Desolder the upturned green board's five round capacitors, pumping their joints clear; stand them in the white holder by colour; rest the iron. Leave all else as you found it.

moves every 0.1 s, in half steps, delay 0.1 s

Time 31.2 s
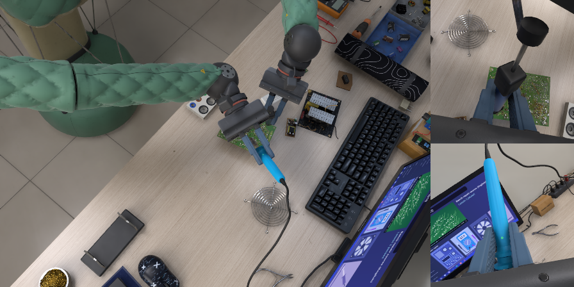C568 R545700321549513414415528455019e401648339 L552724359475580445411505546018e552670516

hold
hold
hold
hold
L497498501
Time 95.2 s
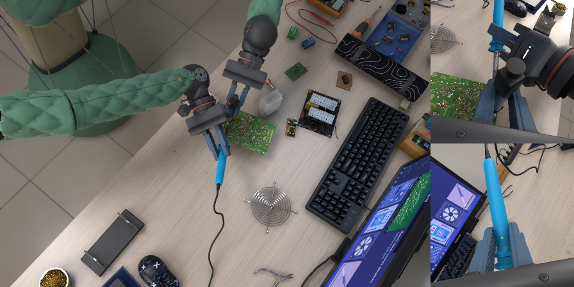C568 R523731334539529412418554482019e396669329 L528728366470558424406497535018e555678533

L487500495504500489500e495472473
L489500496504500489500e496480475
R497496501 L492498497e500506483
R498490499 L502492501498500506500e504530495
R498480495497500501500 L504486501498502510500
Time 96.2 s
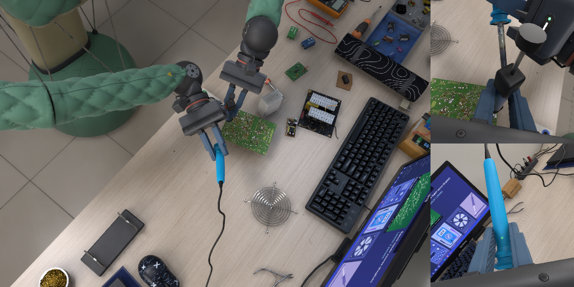C568 R519715328544521413415543468019e389658329 L525725363470571436410501543018e554670525

R483408470475486516500 L489490483525514479500
R509436493483490511500e500464513 L491492488517508487500
R534478517
R538518529
R523548523 L501498503500500500500
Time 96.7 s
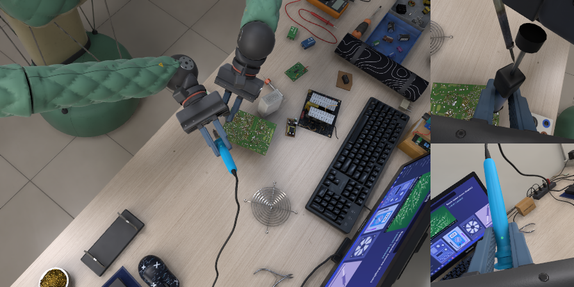C568 R522700326549514414415529456019e384645331 L523724360474582449414504550018e550662514

R511564517
R507560515
R503540514e538528507
R499514508e525514507
R494482500e512496507
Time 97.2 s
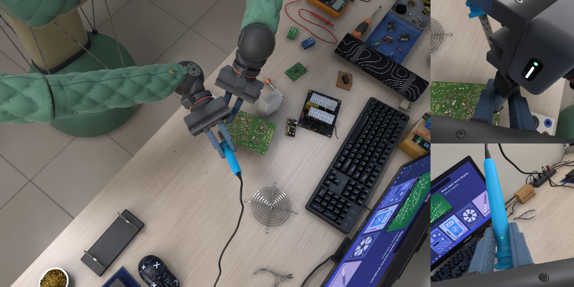C568 R525712329550516415416531456019e390652331 L524726361474582450414504550018e550662513

R486460493e497492501
R468468482e481494493
R457496478498502499500e471510485 L497496501497500501500
R473532488509506493500e495538485 L502500505489494507500
R498554506520512486500e528558493 L510504514481488512500
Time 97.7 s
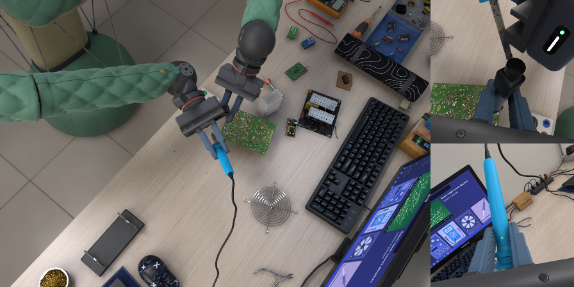C568 R519709326549514414415530457019e385649330 L523724361474581448414504550018e551662514

R515564518524516481500e548570498 L517502519475484516500
R518566521525516479500e547572500 L514502520474484518500
R516566521527516480500 L512500519474484518500
R514562520525514484500 L511500517475486516500
R507542515515510488500 L507502511483492513500
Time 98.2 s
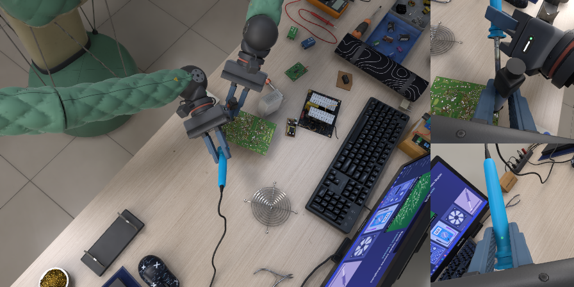C568 R523726330540526412417551477019e392664329 L527725365472564429407500537018e554671528

R503520514 L502506505
R498504510
hold
hold
R498496499
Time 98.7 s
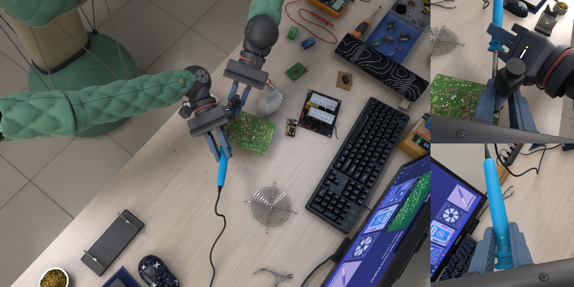C568 R524731333539529412418555482019e396670329 L528726366471559425406499535018e555676532

hold
hold
R497498503502500501500 L497502501
R498498506 L497508501499500502500
R498498506
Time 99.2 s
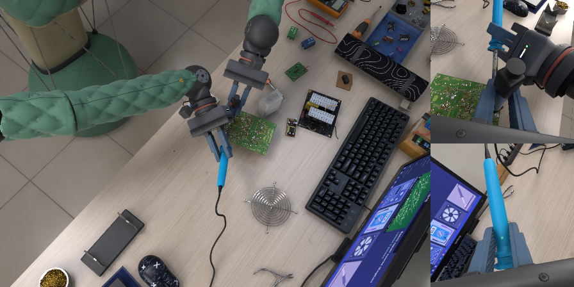C568 R524731333538529413418554482019e396670329 L529727366471559425406498535018e555677532

R500498506 L499500502497500501500
hold
hold
R497498503 L496500499500500500500
hold
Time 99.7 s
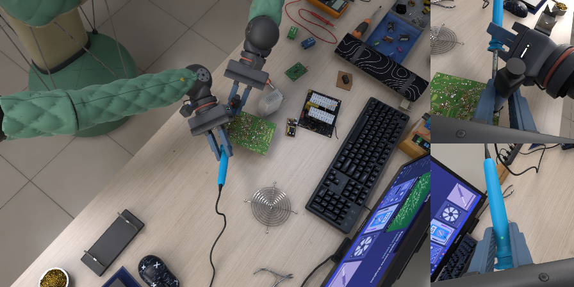C568 R524731334538529412418554482019e396670330 L529728366470558424407498535018e555678533

hold
hold
hold
hold
hold
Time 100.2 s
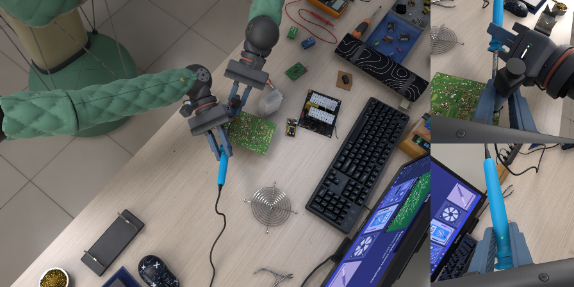C568 R524731334538529412418554482019e397670330 L529728366470558424407498535018e555678533

hold
hold
hold
hold
hold
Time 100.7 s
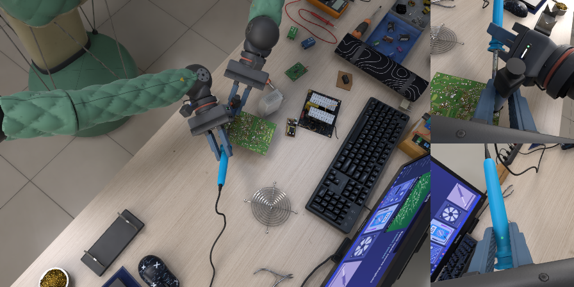C568 R524731334538529412418554482019e397670330 L529728366470558424407498535018e555678533

hold
hold
hold
hold
L492500497502500494500e498488482
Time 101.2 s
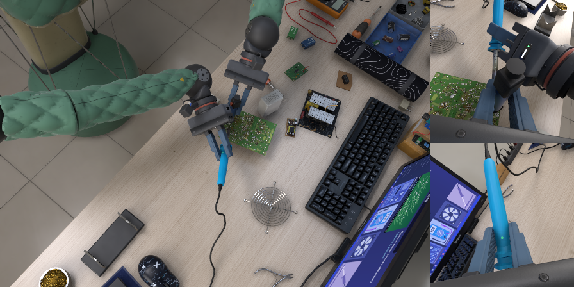C568 R524731334538529412418554482019e397670330 L529728366470558424407498535018e555678533

L489502496504500489500e496476475
L489502496
L492500497
R498492499 L500492500498500506500
R498480495499500502500 L504486499497502509500
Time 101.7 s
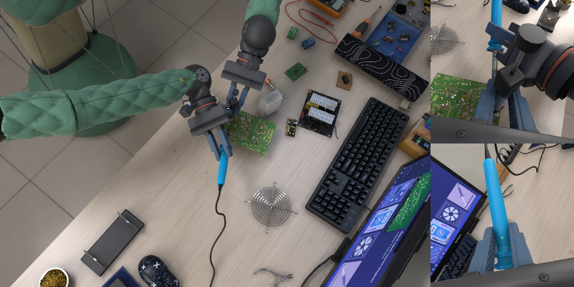C568 R524731334539529413418554482019e396670330 L528728366473561425406501535018e554673531

R489448472489494507500e485470499 L498484482506506500500
R481418448480488514500e463444495 L488486462519512488500
R474398433474484518500e451432495 L479484447527516480500
R475402435474484518500e449444494 L480488450527516480500
R478398439472484518500e448446496 L486488452527516480500
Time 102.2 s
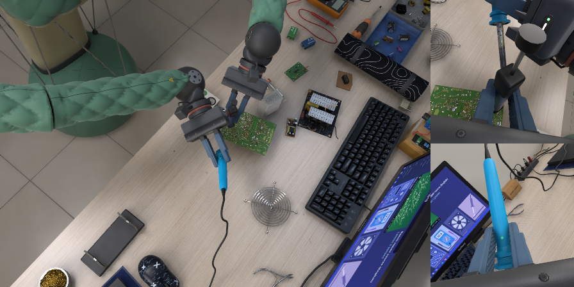C568 R521715323543521412415542468019e388659328 L526725358470571436410501544018e553671521

R484410445477486517500e458454499 L491490456524514481500
R511438476485490512500e495470509 L493492472516508487500
R535474509 L495494490
R538518529
R525548526498500499500
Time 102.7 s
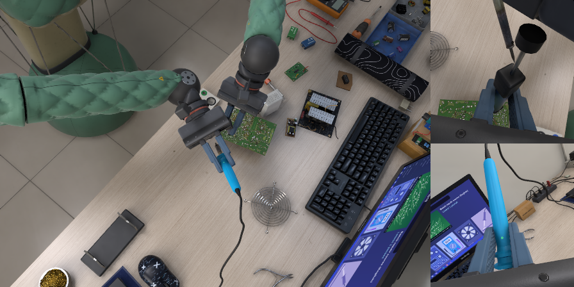C568 R523700316550514414415529456019e381647329 L525724351474582449414504551018e549663505

R512562519
R506562517e544544503
R503540514e537532505
R499514508e526518505
R494482500e513502505
